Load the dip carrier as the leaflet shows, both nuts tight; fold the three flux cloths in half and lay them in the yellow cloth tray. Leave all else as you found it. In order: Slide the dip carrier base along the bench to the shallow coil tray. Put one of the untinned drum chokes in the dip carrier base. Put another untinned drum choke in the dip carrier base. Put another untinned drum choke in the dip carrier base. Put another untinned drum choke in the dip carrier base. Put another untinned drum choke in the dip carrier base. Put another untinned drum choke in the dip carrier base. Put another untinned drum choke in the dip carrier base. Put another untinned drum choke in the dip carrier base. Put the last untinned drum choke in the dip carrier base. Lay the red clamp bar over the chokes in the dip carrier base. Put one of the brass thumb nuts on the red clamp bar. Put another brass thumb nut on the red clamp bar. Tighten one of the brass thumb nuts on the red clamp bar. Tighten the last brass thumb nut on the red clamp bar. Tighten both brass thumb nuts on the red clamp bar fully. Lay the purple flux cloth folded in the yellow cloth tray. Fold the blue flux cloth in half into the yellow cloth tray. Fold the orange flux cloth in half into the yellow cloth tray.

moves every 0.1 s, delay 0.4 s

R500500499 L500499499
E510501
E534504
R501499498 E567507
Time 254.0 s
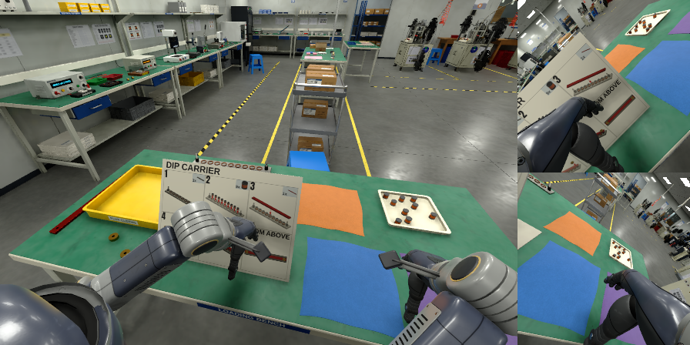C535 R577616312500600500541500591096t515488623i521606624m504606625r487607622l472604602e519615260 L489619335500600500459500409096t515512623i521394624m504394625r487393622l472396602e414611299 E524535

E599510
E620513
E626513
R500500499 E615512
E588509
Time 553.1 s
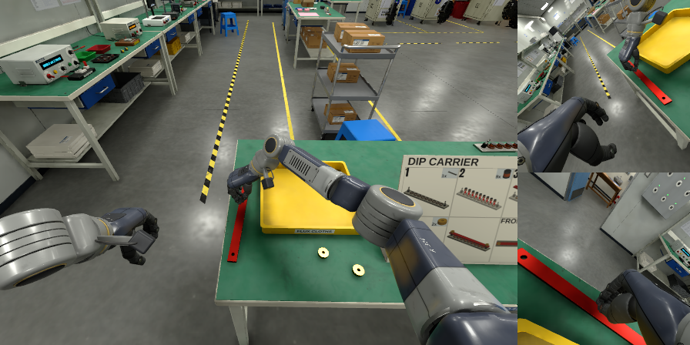C543 R484640371500600500400500505000t514545623i521552626m504551625r487551622l472553609e557583313 L438607311500600500501500400042t515482625i523425625m506425625r490460566l479461560e371551242 E500543

Rt501457498i496537496m501498458r501491454l508484460
Rt501469496i495523495m501504474r500504464l501495460
Rt501482496i496514496r500505484l499502477
Rt501493498i498506498m500501497l499503491
Rm500501499r500500498l501500498
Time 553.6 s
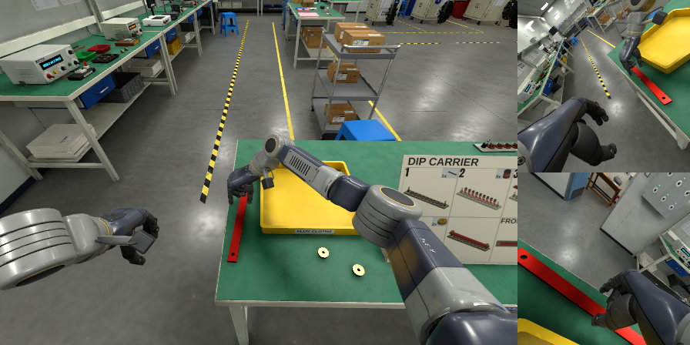C543 R484640371500600500400500506035t513513627i520587629m506538592r490534594l480539594e557583313 L438607311500600500501500400042t515482625i523425625m506425625r490460566l479461560e371551242 E500543

hold
Rl500500498
Rr500501499
hold
Rl500501499
Rt500508501i500492501
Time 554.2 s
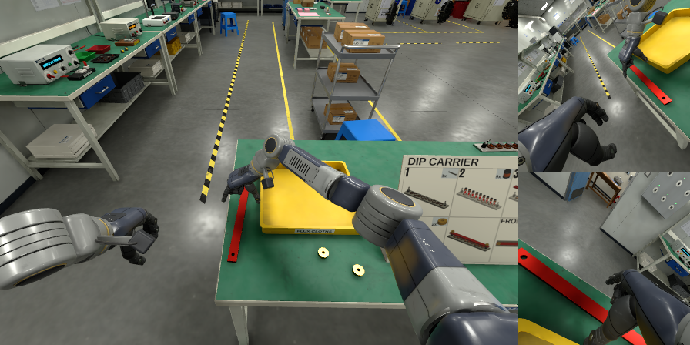C543 R484640371500600500400500506071t515488623i516605624m506544574r490539567l479538561e557583313 L438607311500600500501500400042t515482625i523425625m506425625r490460566l479461560e371551242 E500543

R501497499t500515501i500483500
R501496500500501500500t500515498i500484496
R502495500t500512493i500485487
R503495500501501500500t500512485i500488484
R502495500t501510485i501489488
R502495500500501501500t501511489i500497495
R502494500500502501500t500505495i500497499
R502495500t500503499i500498500
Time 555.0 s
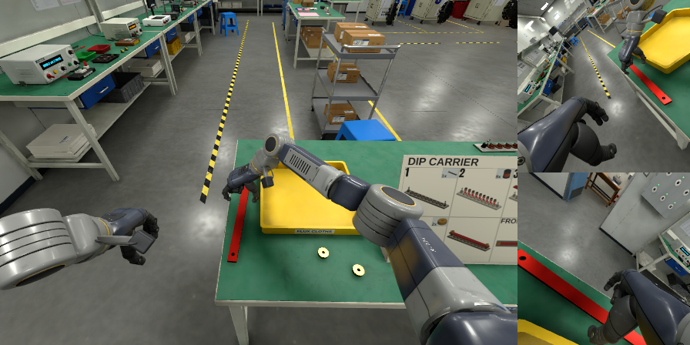C543 R485639372500600499400501506044t515505622i516585619m506544575r490540566l479539560e558582313 L438607311500600500501500400042t515482625i523425625m506425625r490460566l479461560e371551242 E500543

R502497499t500501499i500498499
R501498499500501500500t500505499i501495498m500500498r500501498l500501498
R501500499t500501500i500499500m500500499r500501500l501500500
R501502499t500503500i500496500m500500499r500500499l500500499
R501504499t500499500i499502501m500500501r500500501l500500501
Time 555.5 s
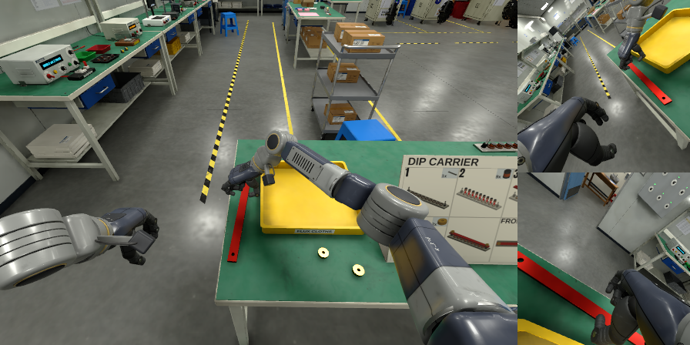C543 R485637372500600500400500509026t516518607i516575608m506544575r490540566l479539560e559582313 L438607311500600500501500400042t515482625i523425625m506425625r490460566l479461560e371551242 E500543

R501504499
R501504499t500499500
R501504499i500501500
R501504499
R501503499
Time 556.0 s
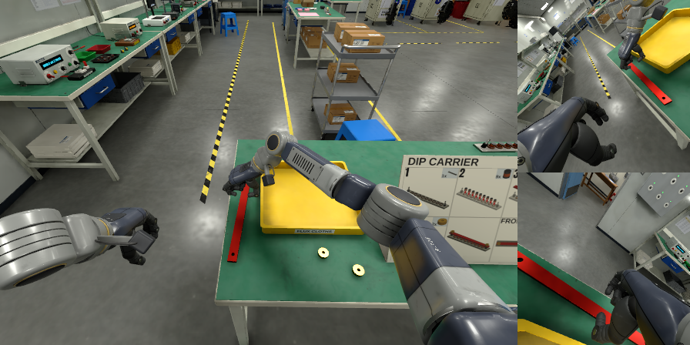C543 R485638372500600500400500510021t516522606i517571607m506544573r490540565l479539559e559582313 L438607311500600500501500400042t515482625i523425625m506425625r490460566l479461560e371551242 E500543

R501503499
R500504498
hold
R501500499
hold
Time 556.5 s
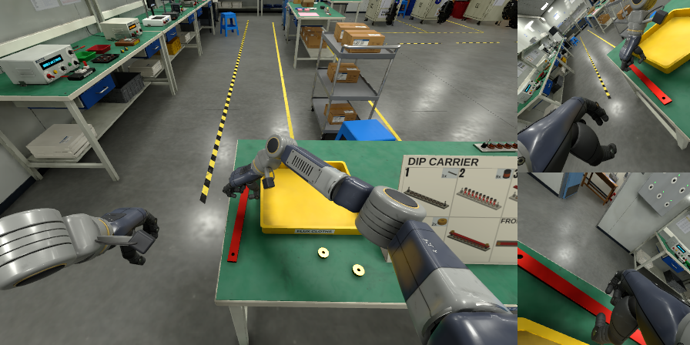C543 R486640373500600500400500510023t516521606i517573607m506544574r490540566l478539560e559583312 L438607311500600500501500400042t515482625i523425625m506425625r490460566l479461560e371551242 E500543

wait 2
R500500499
R499501499
R499503499
R499504499
R500505499
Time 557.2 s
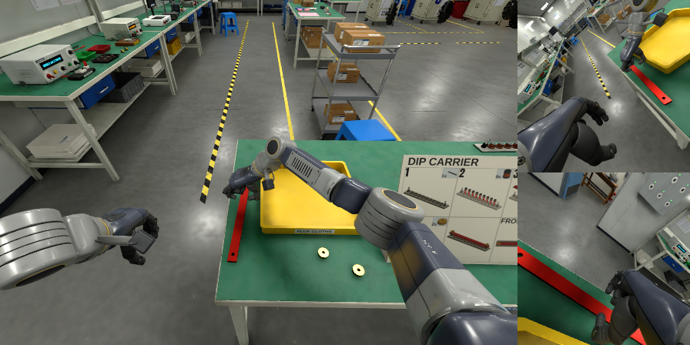C543 R485641373500600500400500510023t516521606i517573607m506544574r490541566l478539560e558584312 L438607311500600500501500400042t515482625i523425625m506425625r490460566l479461560e371551242 E500543

R501505499
R501505499
R501505499
R501505499
R501505499
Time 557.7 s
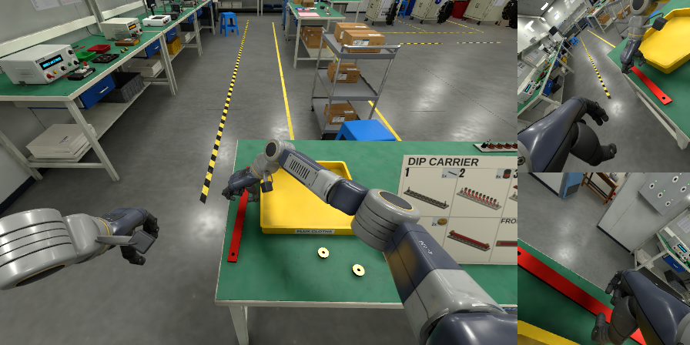C543 R485644373500600500400500510023t516521606i517573607m506544574r490541566l478539560e557585312 L438607311500600500501500400042t515482625i523425625m506425625r490460566l479461560e371551242 E500543

R500505498
R500504498
R501504499
R501505500
R501504499
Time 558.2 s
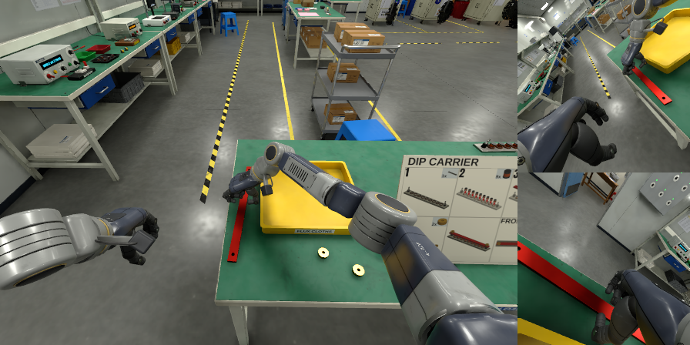C543 R485647373500600500400500510023t516521606i517573607m506544574r490541566l478539560e556586312 L438607311500600500501500400042t515482625i523425625m506425625r490460566l479461560e371551242 E500543

R501503499
hold
R501500498
hold
hold
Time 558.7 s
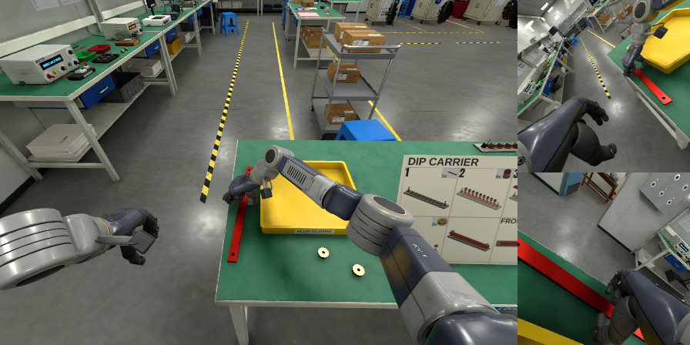C543 R485650373500600500400500510023t516521606i517573607m506544574r490541566l478539560e555587311 L438607311500600500501500400042t515482625i523425625m506425625r490460566l479461560e371551242 E500543

hold
R501500499
R501501499
R501500499500499500500
hold
R501499499500500500500
hold
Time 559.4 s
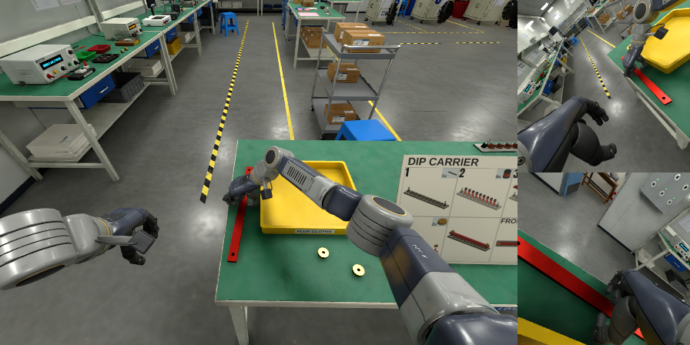C543 R485650373500600500400500510023t516521606i517573607m506544574r490541566l478539560e555588311 L438607311500600500501500400042t515482625i523425625m506425625r490460566l479461560e371551242 E500543

hold
hold
R500500499
hold
hold
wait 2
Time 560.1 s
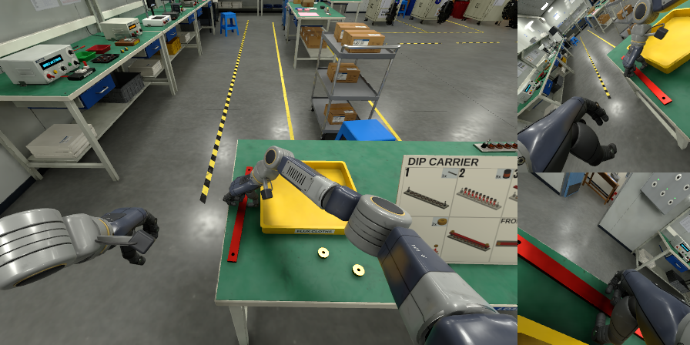C543 R485651373500600500400500509023t516521606i517573607m506544574r490541566l478539560e554588311 L438607311500600500501500400042t515482625i523425625m506425625r490460566l479461560e371551242 E500543

hold
R501501498
R501502498
hold
hold
Ri500500501
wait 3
Ri500500501
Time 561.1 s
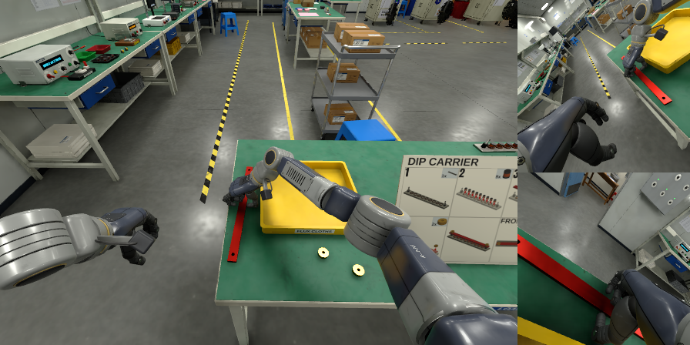C543 R484651373500600500400500509023t516521606i517573607m506544574r490541566l478539560e554588311 L438607311500600500501500400042t515482625i523425625m506425625r490460566l479461560e371551242 E500543

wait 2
R502501499500501500500t501505500i501495501
R503501499500501501500
R504502498500500502500
Rt500498500i500495500
Ri500495500
R502501499i500495500
Ri501495500
R503501499i501495500
Ri501495500
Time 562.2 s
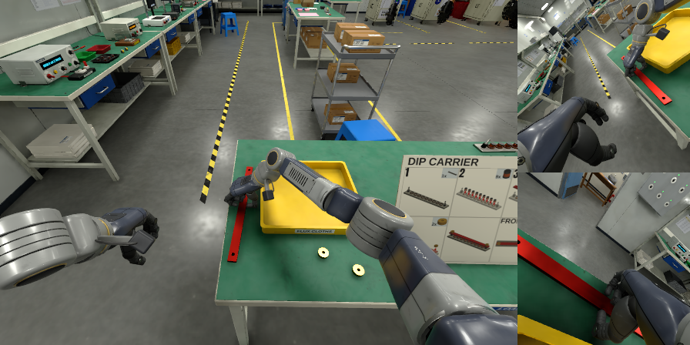C543 R485651373497600500401497510016t517525606i517569608m506544574r490541566l478539560e555589311 L438607311500600500501500400042t515482625i523425625m506425625r490460566l479461560e371551242 E500543

Rt500501500i500499499
Rt500503500i500497499m500500498r500500498l501500498
Rt500505499i500496498m500500497r500500497
Rm500500497l501500497
Rt500504499i501494498m500500497r500500497
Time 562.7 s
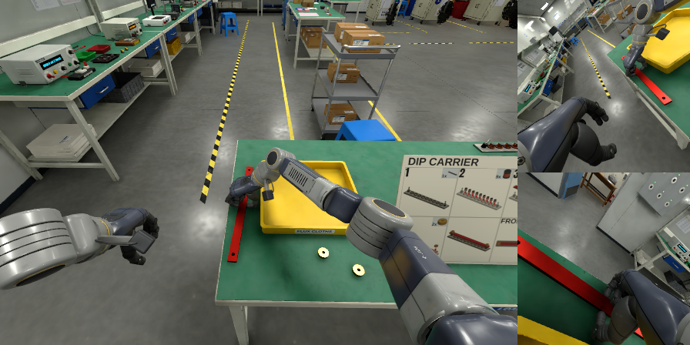C543 R485651373497600500401498510015t517523606i518563608m506544574r490541566l478539560e555589311 L438607311500600500501500400042t515482625i523425625m506425625r490460566l479461560e372551242 E500543

Rm500500497r500500497l501500498
Rm500500497r500500497l500500498
Rm500500497r500500497l500500498
hold
R501501499m500500497r500501497l500501498
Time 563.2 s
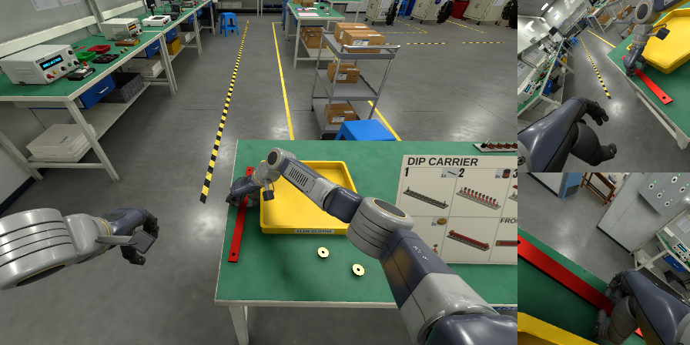C543 R485651373498600500401498510012t517526606i518563608m506544571r490540563l479539557e555589311 L438607311500600500500500400042t515482625i523425625m506425625r490460566l479461560e371551242 E500543

hold
Rm500500497l500501498
Rm500501498r499501498l500501498
hold
Rt500505498i502490496r499502499
Rt501511496i503486493r500501500
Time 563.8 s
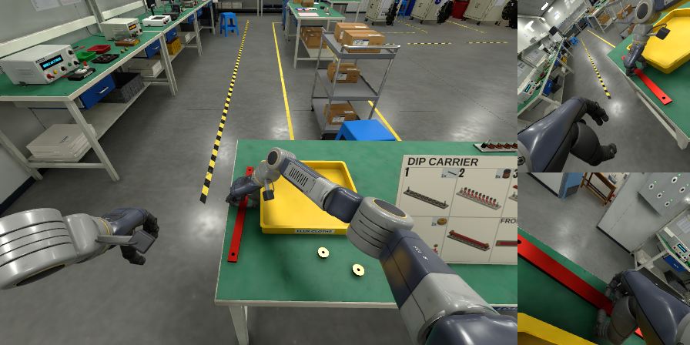C543 R485651373498600500400498510012t517526606i518563608m506544565r490541558l479540553e555589311 L438607311500600500501500400042t515482625i523425625m506425625r490460566l479461560e371551242 E500543

Rt501513494i503483491
hold
hold
Ri503483491
hold
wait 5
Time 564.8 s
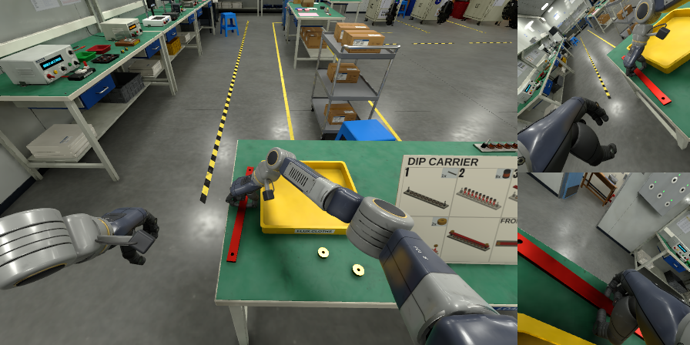C543 R485651373498600500400498510012t517527607i518564608m506545563r490543556l478541551e555589311 L438607311500600500501500400042t515482625i523425625m506425625r490460566l479461560e371551242 E500543

R501501499
R501500499
R501498499
R502495499
R501492499
R501490499
R501491499
R501492499
R500494499
R501496499
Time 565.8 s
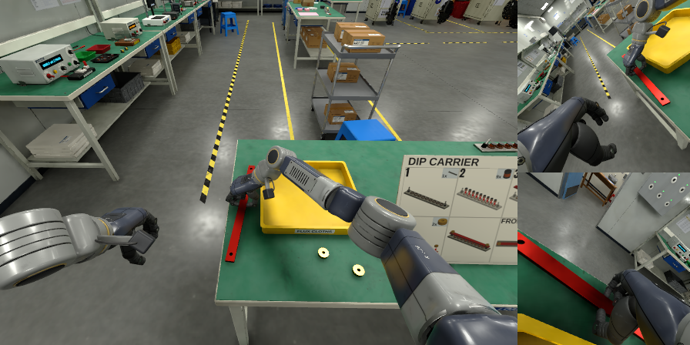C543 R485649372498600500401498510012t518527607i518563609m506545563r490543556l478541551e556588310 L438607311500600500500500400042t515482625i523425625m506425625r490460566l479461560e371551242 E500543

R501497499
Rt499513493i503483490m500500499r500501499
hold
hold
R501494499
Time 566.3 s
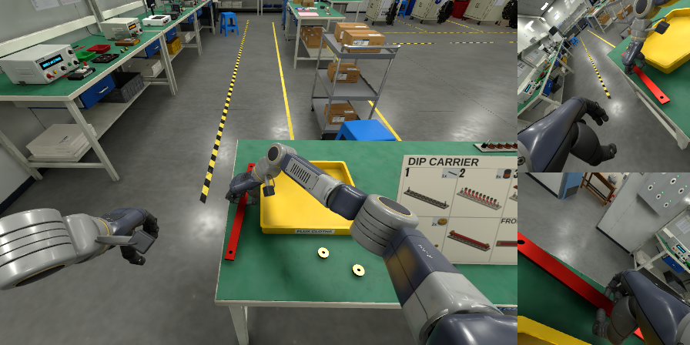C543 R485647372498600500401498510012t518527607i518563609m506545563r490543556l478541551e557587311 L438607311500600500501500400042t515482625i523425625m506425625r490460566l479461560e371551242 E500543

R501490499
R501485499
R501481498
R501476498
R501474498500501500500
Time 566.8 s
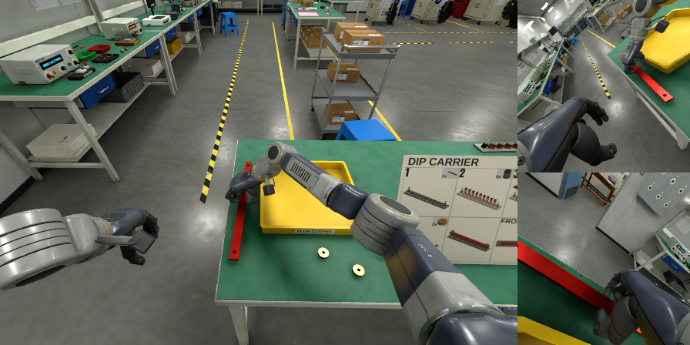C543 R485645372498600500401498510012t517527607i518563609m506545562r490543556l478541551e557587311 L438607311500600500501500400042t515482625i523425625m506425625r490460566l479461560e371551242 E500543

R506478494500505500500e516491501
R511484488500509500500
R515489484500511500500
R517492482500513500500
R517493482500514500500
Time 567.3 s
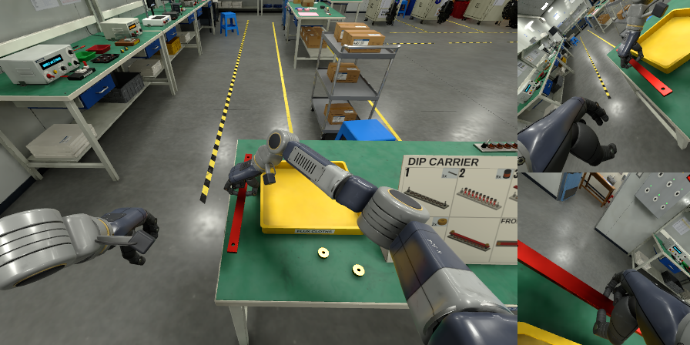C543 R485634372498600500401498511012t517527607i518564609m506545562r490543556l478541551e560583312 L438607311500600500501500400042t515482625i523425625m506425625r490460566l479461560e371551242 E500543

R516493482499514500500
R516493482499514500500
R516492482500514500500e525496489
R516492482500514500500e524495489
R516493482499514500500e520497489
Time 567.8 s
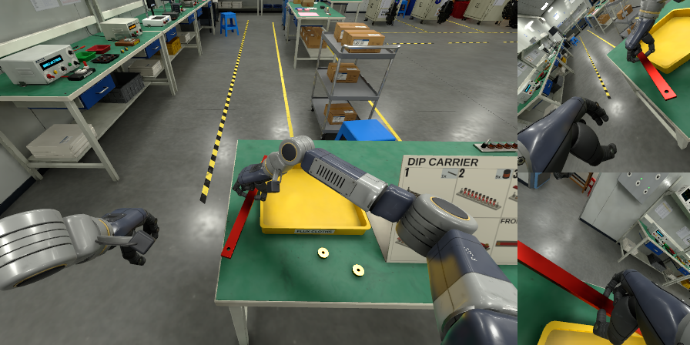C543 R493630364498600501406498534012t517527607i518564609m506545562r490543556l478541551e577584308 L438607311500600500500500400042t515482625i523425625m506425625r490460566l479461560e371551242 E500543

R516493482499514500500e519498488
R516493482500514500500e518498488
R517493482500514500500e516499488
R517492482499514500500e515499488
R516493482499513500500e513499489
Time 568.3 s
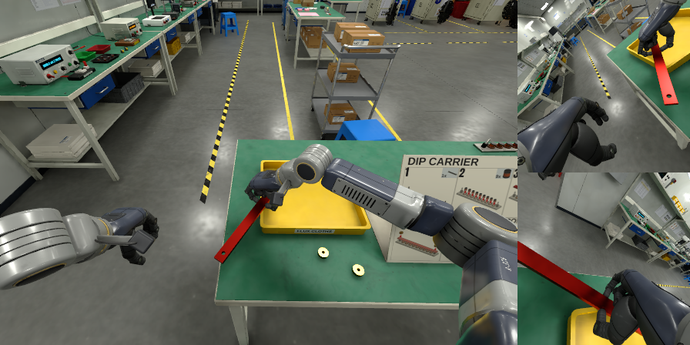C543 R502626354498600501419498558012t517527607i518564609m506545562r490543556l478541551e591582301 L438607311500600500500500400042t515482625i523425625m506425625r490460566l479461560e371551242 E500543

R516493483500513499500
R516493483500514500500
R516493482499514500500
R516493482499514500500
R516493482500514499500
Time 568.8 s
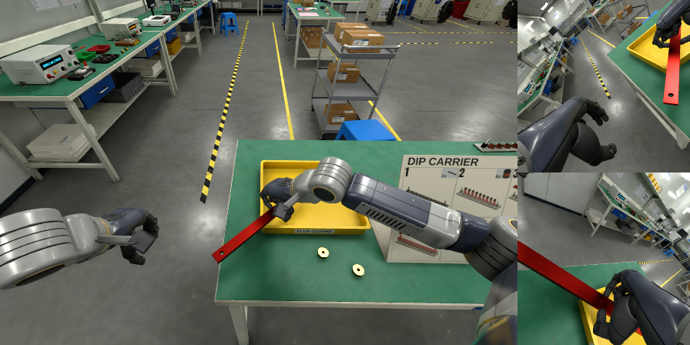C543 R511623345498600501437498577012t517527607i518564609m506545562r490543556l478541551e600582294 L438607311500600500501500400042t515482625i523425625m506425625r490460566l479461560e371551242 E500543

R516493482500514499500
R516493482500514500500
R516493483499514500500e506498494
R516493483499513500500e505497495
R517493483500513499500e504499495
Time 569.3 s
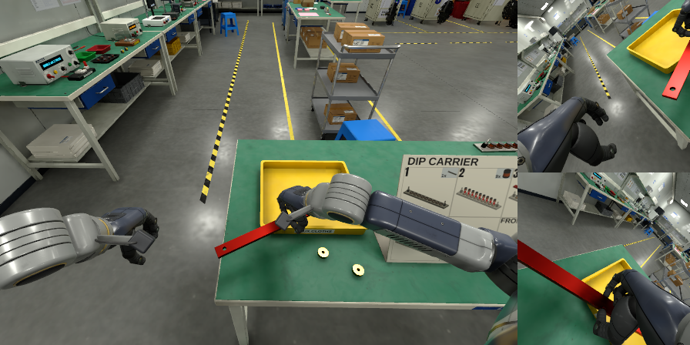C543 R520619336499600502460498592012t517527607i518564609m506545562r490543556l478541551e605583288 L438607311500600500501500400042t515482625i523425625m506425625r490460566l479461560e371551242 E500543

R516493482500513499500e503500496
R514494485500512500500e502499497
R511495487499510500500
R508496490499507499500
R506497493500505499500
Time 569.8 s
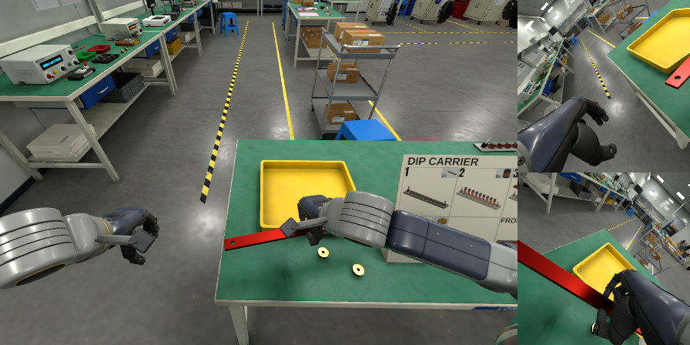C543 R529616326500600502485498599012t517527607i518564609m506545562r490543556l478541551e608583284 L438607311500600500500500400042t515482625i523425625m506425625r490460566l479461560e371551242 E500543

hold
R501499498
hold
hold
hold
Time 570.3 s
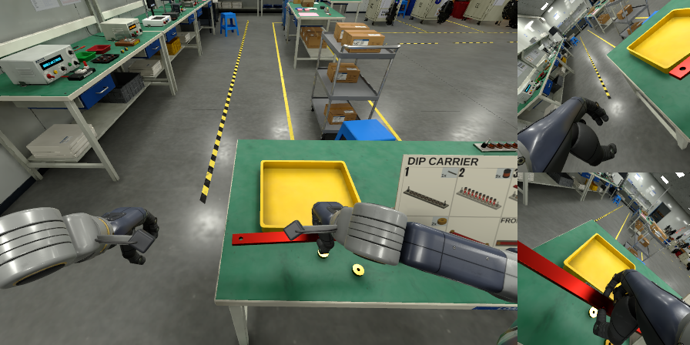C543 R534614321500600502500498600012t517527607i518564609m506545562r490543556l478541551e609583283 L438607311500600500501500400042t515482625i523425625m506425625r490460566l479461560e371551242 E500543

hold
R499499499
hold
hold
hold
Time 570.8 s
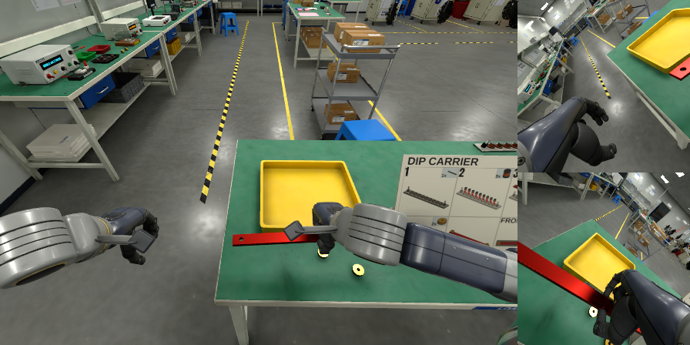C543 R534614321500600501500499600012t517527607i518564609m506545562r490543556l478541551e609583283 L438607311500600500501500400042t515482625i523425625m506425625r490460566l479461560e371551242 E500543

hold
hold
hold
hold
hold
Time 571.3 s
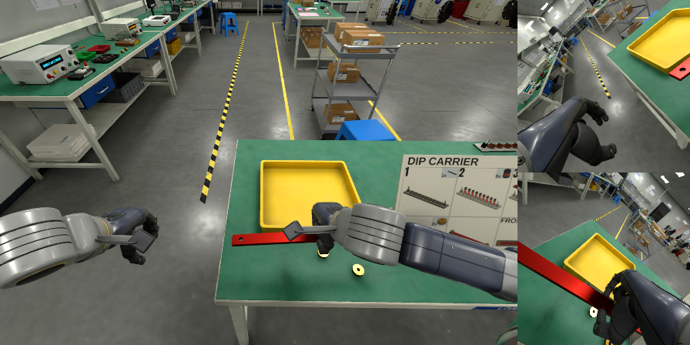C543 R533614321500600501500499600012t517527607i518564609m506545562r490543556l478541551e609583283 L438607311500600500501500400042t515482625i523425625m506425625r490460566l479461560e371551242 E500543

hold
hold
hold
hold
hold
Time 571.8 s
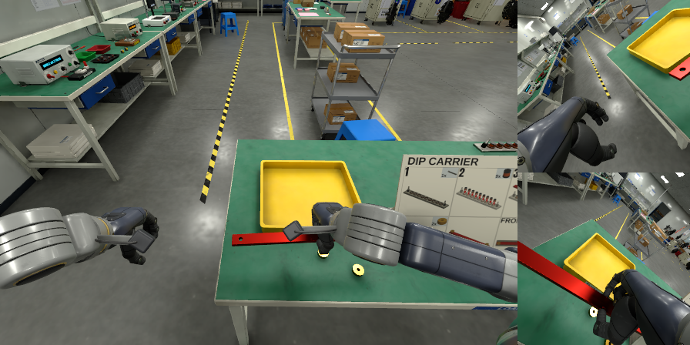C543 R533614321500600501500499600012t517527607i518564609m506545562r490543556l478541551e609583283 L438607311500600500501500400042t515482625i523425625m506425625r490460566l479461560e371551242 E500543

hold
hold
hold
hold
Rt501513492i502483491
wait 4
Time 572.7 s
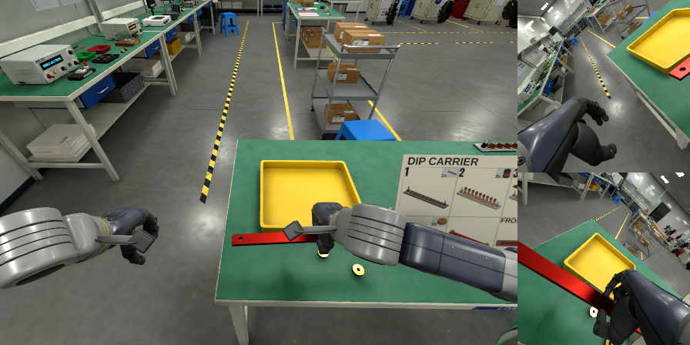C543 R533614321500600501500499600012t517527607i518564609m506545562r490543556l478541551e609583283 L438607311500600500501500400042t515482625i523425625m506425625r490460566l479461560e371551242 E500543

hold
Lt500501500i500498500m500501500
Lt500507501i499491502m499509497
Lt499518501i495480501m499523480
Lt500526499i495478499m500529461
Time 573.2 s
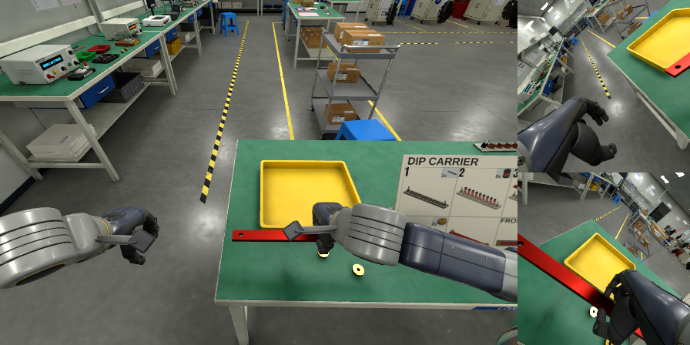C543 R533614321500600501500499600012t517527607i517564609m506545562r490543556l478541551e609583283 L438607311500600500501500400042t515482625i523425625m506425625r490460566l479461560e371551242 E500543

Lt500523497i494479496m501520456
Li495488497m501508471
Lm501502490
Li499499500m500500496
Lt500501500
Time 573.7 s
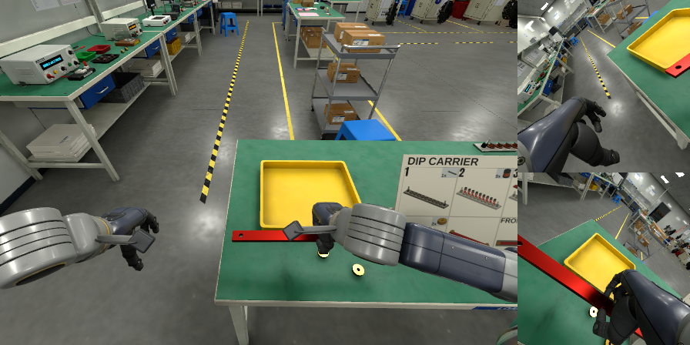C543 R533614321500600501500499600012t517528607i518564609m506545562r490543556l478541551e609583283 L438607311500600500501500400056t515498626i520406627m505449604r490460566l479461560e371551242 E500543

hold
hold
hold
L505499500500500498500t500487502i500507502
L511499502500500497500t500483502i500511502
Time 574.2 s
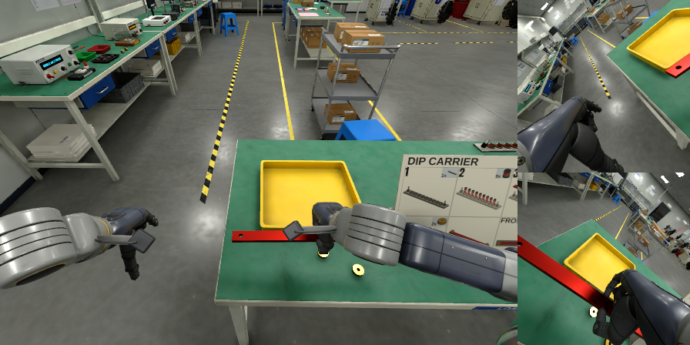C543 R533614321500600501500499600012t517528607i518564609m506545562r490543556l478541551e609583283 L438607311500600500501500400072t515512623i515394624m506456574r490460566l479461560e371551242 E500543

L517498504500500495500t500485501i500512501
L523498505500500493500t500490500i500511500
L529497507500500491500t500492499i500510499
L534496508500500490500i500504500e504509534
Re499500500 L536497508501500489500t500497500i500505500e507509534
L536497509501500489500t500497500i500504500e507512533
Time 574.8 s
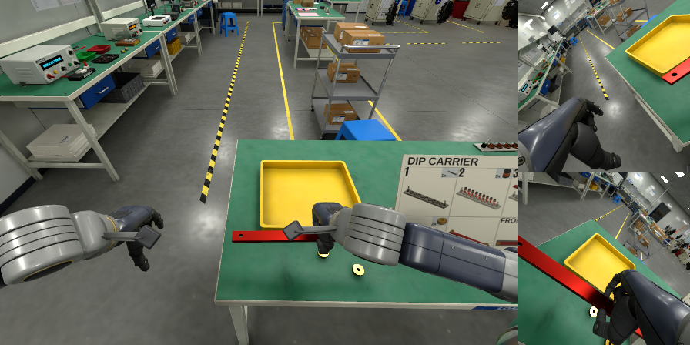C543 R533614321500600502500498600012t517528607i518564609m506545562r490543556l478541551e609583283 L443606313505600500501500400051t515497625i515406626m506456574r490460566l479461560e371553247 E500543

L535497508500501489500t500493500i500509500m500500498r500499498l500499498e511515532
R500500499 L535498508500501489500t500499500i500501500m500501500r500499500l501500500e512516530
L536500507500500491500t500502500m500500501r500500501e517513535
L535504504500500494500m500500501l500500501e520510537
L531505501501500497500
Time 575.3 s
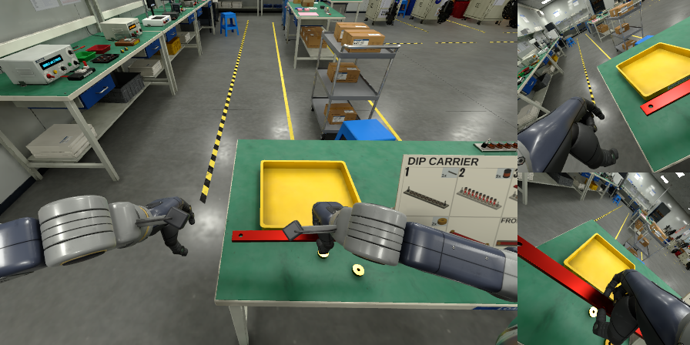C543 R533614321500600502500498600012t517528607i518564609m506545562r490543556l478541551e609583283 L461605318523597501500500400038t515489624i515416625m506456574r490460566l479461560e374558265 E500543

L526505499
L519505498
L513504498
L507501499
hold
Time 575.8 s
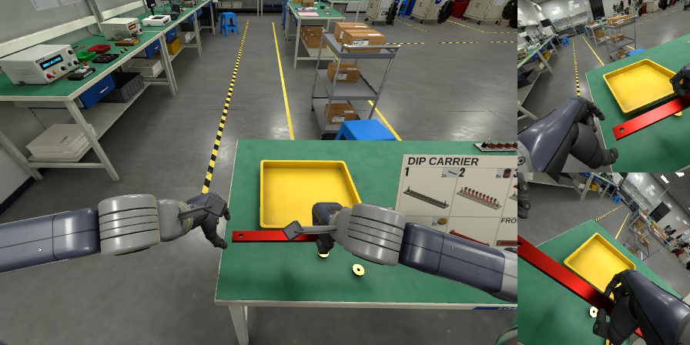C543 R533614321500600501500499600012t517528607i518564609m506545562r490543556l478541551e608584283 L481606321537593500500500400037t515489624i515417625m506456574r490460566l479461560e384564284 E500543

hold
L499500499
Lt500495500i500504500
L500502499t500494500i500505500
L499505500
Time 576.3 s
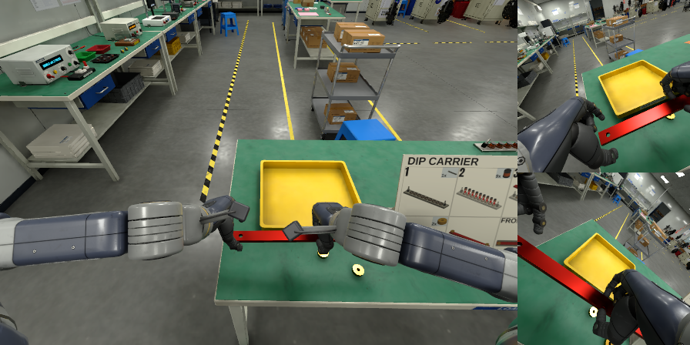C543 R533614321500600502500498600012t517528607i518564609m506545562r490543556l478541551e608584283 L487608321537593500500500400037t515489624i515417625m506456574r490460566l478461560e390566291 E500543

L499506500t500496500i500505500
Rt499513492 L499506500499500499500t500497500
L499506500i500504500r500500499e499502497
L499506500i500502500e499501498
L499506500t500497500i500504500e501501499
L500506500t500501500i499500500e500504499
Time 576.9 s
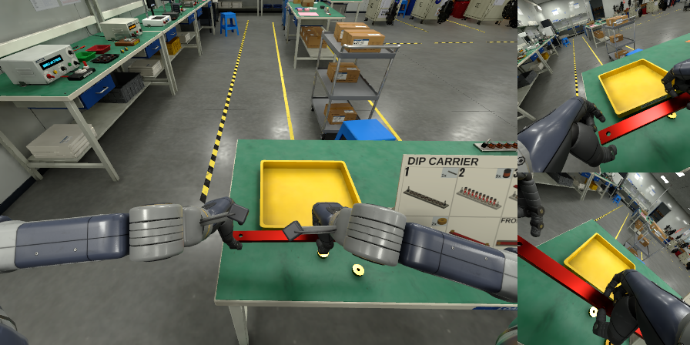C543 R533614321500600501500499600012t517528607i518564609m506545562r490543556l478541551e608584283 L487610321537593500500500400028t515483624i515423625m506456574r490460566l478461560e389568291 E500543

L500503500t500499500
Lr500500501
Lt500499500i500499500
hold
Lt500496500i500505500
